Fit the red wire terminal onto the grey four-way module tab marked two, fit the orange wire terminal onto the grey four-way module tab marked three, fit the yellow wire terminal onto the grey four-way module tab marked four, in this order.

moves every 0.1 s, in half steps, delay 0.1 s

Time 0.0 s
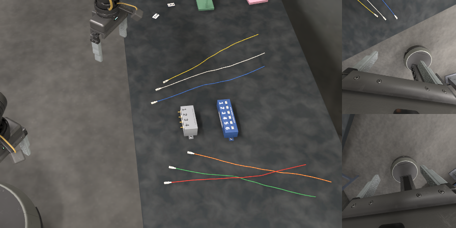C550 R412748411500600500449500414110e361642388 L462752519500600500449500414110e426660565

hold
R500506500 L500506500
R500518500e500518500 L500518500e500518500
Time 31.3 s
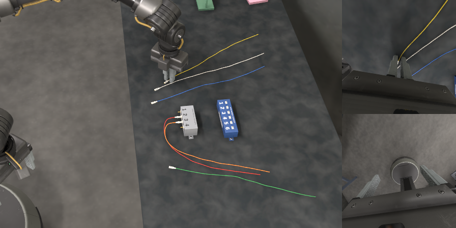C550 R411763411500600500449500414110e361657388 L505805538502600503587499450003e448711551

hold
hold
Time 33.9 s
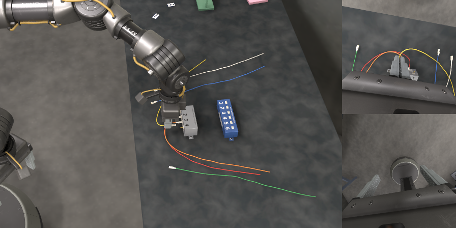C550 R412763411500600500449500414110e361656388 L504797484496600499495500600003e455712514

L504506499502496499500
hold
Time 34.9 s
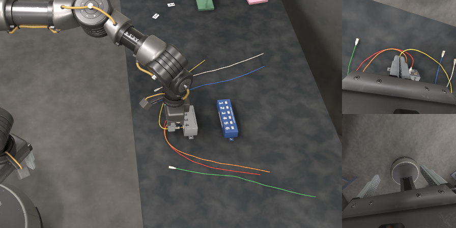C550 R411763411500600500449500414110e361656388 L506799483497600499486500599003e455714510

L508500502
L510500500
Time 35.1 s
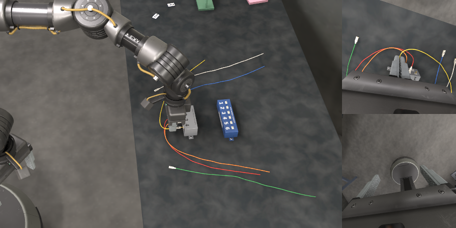C550 R412763411500600500449500414110e361656388 L507799483497600499485500599003e455714509

L510500500
L513500501
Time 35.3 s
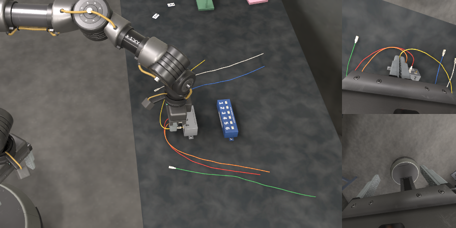C550 R411763411500600500449500414110e361656388 L508799483496600499485500599003e455715508

L517500503
L520500501
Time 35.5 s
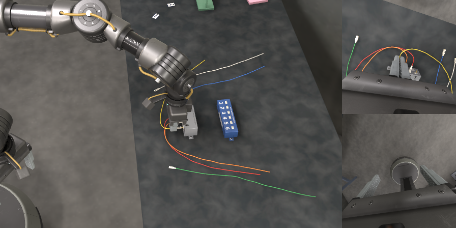C550 R411763411500600500449500414110e361656388 L508799483496600499485500599003e455715506

L521500503
L524500503
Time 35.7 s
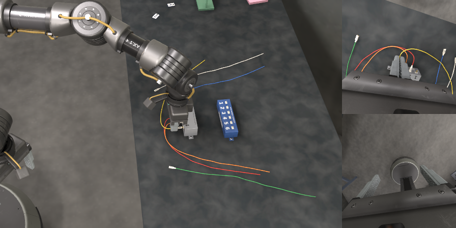C550 R411763411500600500449500414110e361656388 L508799483495600499485500599003e455716504

hold
hold
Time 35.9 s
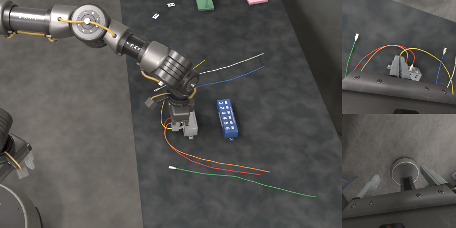C550 R411763411500600500449500414110e361656388 L509799483495600499485500599003e455717502

L511502502
L506500501
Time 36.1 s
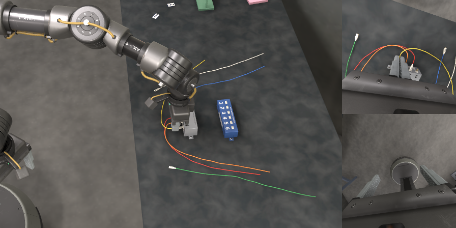C550 R411763411500600500449500414110e361656388 L509799483495600500485500599003e455717501

L503500501
L500500500
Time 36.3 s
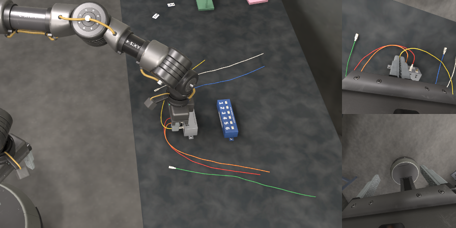C550 R411763411500600500449500414110e361656388 L509799483496600500485500599003e455716503

hold
hold
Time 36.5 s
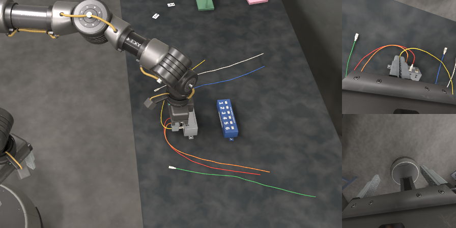C550 R412763411500600500449500414110e361657388 L509799483497600500485500599003e455716505

hold
L497500499
hold
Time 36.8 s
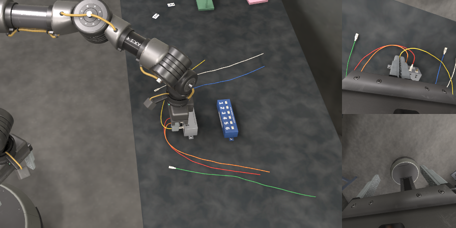C550 R412763411500600500449500414110e361657388 L509799483497600500485500599003e455716506

L494500499
hold
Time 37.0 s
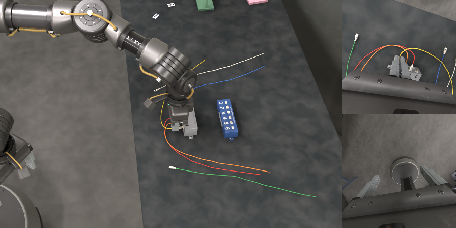C550 R412763411500600500449500414110e361656388 L509799483497600500485500599003e455715506

hold
hold
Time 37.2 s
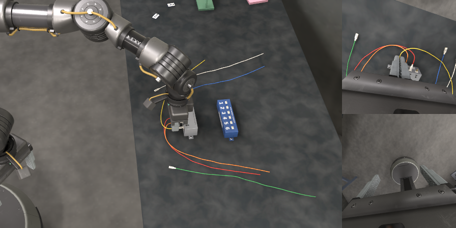C550 R412763411500600500449500414110e361656388 L509799483498600500485500599003e455715507

L494498499499500503510
L494498499499500503509
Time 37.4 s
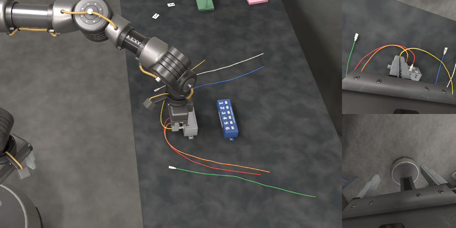C550 R412763411500600500449500414110e361656388 L509799483498600500485500599003e455715507

hold
L498500501
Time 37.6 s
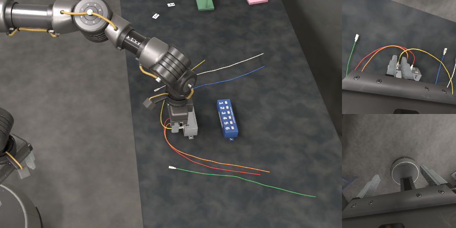C550 R412763411500600500449500414110e361656388 L509799483497600499485500599013e455715507

L501498502
L503492501
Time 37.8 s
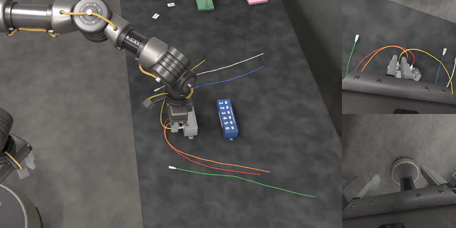C550 R411763411500600500449500414110e361656388 L509799483497600499485500599012e455715507

L503478501
L502466499
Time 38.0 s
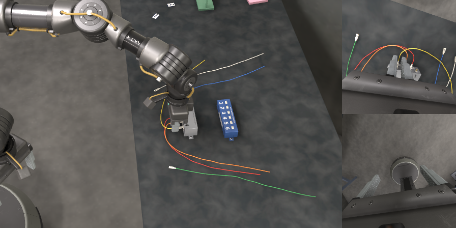C550 R412763411500600500449500414110e361656388 L509799483497600499485500599012e455715506

L497456499500500500511
L492450498
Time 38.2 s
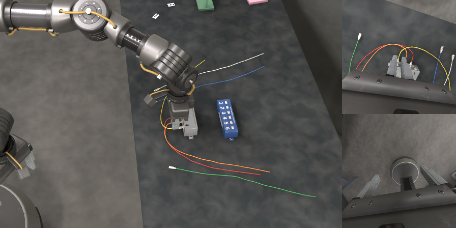C550 R412763411500600500449500414110e361656388 L509795483497600499485500599012e455713506

L479442497500500500529e495448532
L466432496e491430547
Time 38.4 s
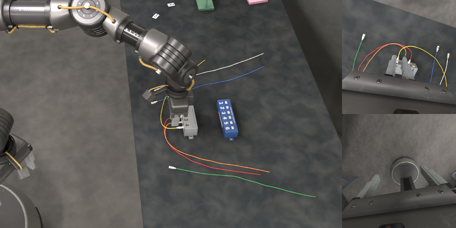C550 R412763411500600500449500414110e361656388 L508790483497600499485500599023e455710507

L452424496500500500529e485418556
L441422494e481422554
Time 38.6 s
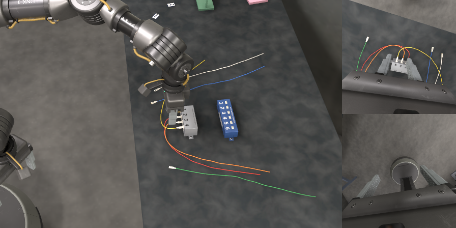C550 R412763411500600500449500414110e361657388 L505783483497600499485500599048e454704511

L437428492500500500515e480430545
L442440493e479440536
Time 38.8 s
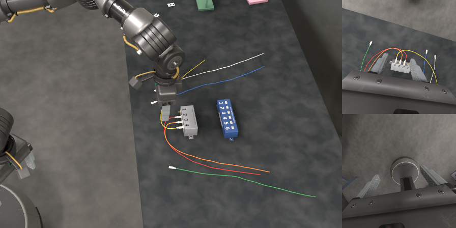C550 R411763411500600500449500414110e361657388 L499775482497600499485500599066e452696517

L458458495e484458523
L479478497
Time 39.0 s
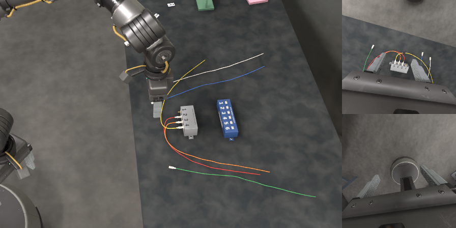C550 R411763411500600500449500414110e361657388 L493770481498600499485500599070e450690521

hold
hold
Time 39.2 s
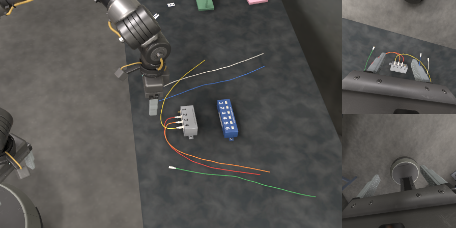C550 R411763411500600500449500414110e361657388 L492768481498600499485500599070e449687522

hold
hold
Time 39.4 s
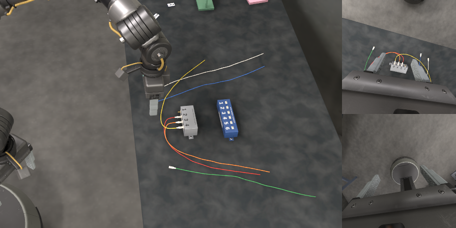C550 R412763411500600500449500414110e361657388 L492768481497600499485500599070e449687522

L498500501
hold
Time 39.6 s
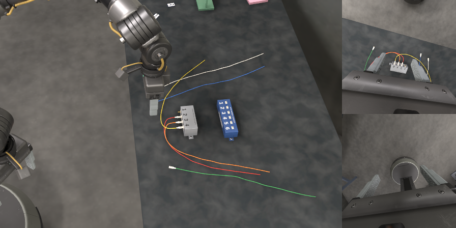C550 R412763411500600500449500414110e361657388 L492768481497600499485500599070e449687522

hold
hold
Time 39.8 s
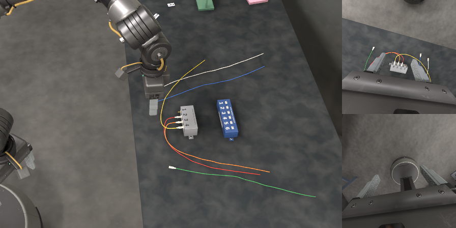C550 R411763411500600500449500414110e361657388 L492768481497600499485500599070e449687522

hold
hold
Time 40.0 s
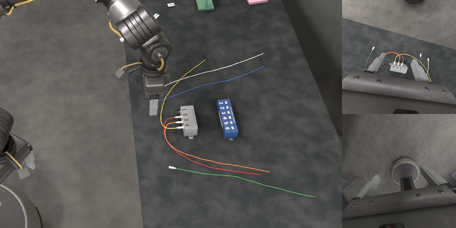C550 R412763411500600500449500414110e361657388 L492768481497600499485500599070e449687522

hold
hold
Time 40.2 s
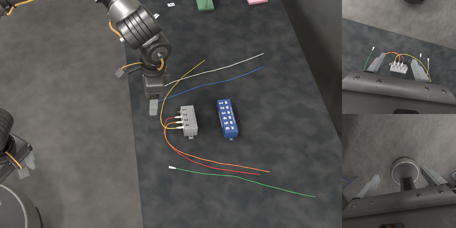C550 R411763411500600500449500414110e361657388 L492768481497600499485500599070e449687522

hold
hold
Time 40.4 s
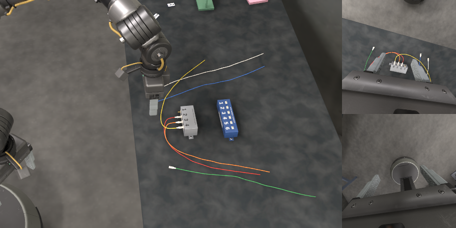C550 R411763411500600500449500414110e361657388 L492768481497600499485500599070e449687522

done
